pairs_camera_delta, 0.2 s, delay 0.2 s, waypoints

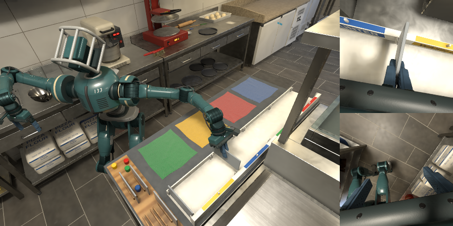R -792 89 1065, 9 75 65, -98 -5 19, 110. L 264 196 891, 34 88 33, -77 46 -44, 5. Base. Camera 876, -9 -75 -65

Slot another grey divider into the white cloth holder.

R: position x=+0 y=+0 z=+0 | L: position x=+1 y=+6 z=+7 rotation rx=+0.1 ry=+0.0 rz=+0.1 grip=-5 | base forward=+0 left=+0 turn_left=+0.0
